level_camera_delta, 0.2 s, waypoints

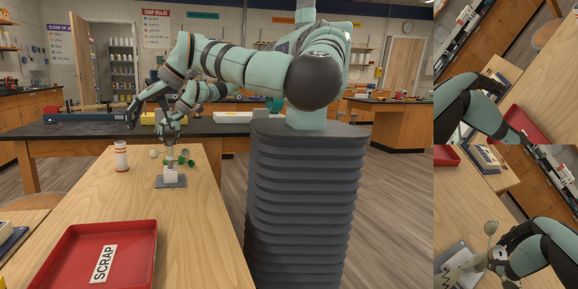R -163 247 863, 0 100 1, -96 0 -28, 17, tips 16 23 104, 20 54 106, 5 51 105. L -158 134 611, 0 100 0, 100 0 0, 81, tips 13 10 103, 18 -89 104, 3 -90 105. Base. Camera 402, 1 28 96, 100 -2 0

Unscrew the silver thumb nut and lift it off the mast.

R501500499500479500484t499531486i497480492m500488494 L500500500 B500500500
